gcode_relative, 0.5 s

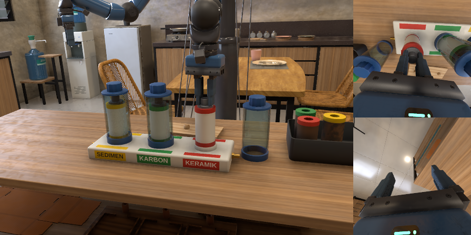R 621 -149 294, 0 0 -100, 0 100 0, 94. L 353 694 180, 0 0 -100, 69 -73 0, 23. Base. Camera 732 1419 409, -35 -88 -32, -92 39 -4

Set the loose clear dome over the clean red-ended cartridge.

T2 G91 G1 X0.3 Y-0.5 Z-0.5 A-0.1 B0.0 C-0.1 S94.0
M100 (base) -0.2 -0.3 0.0
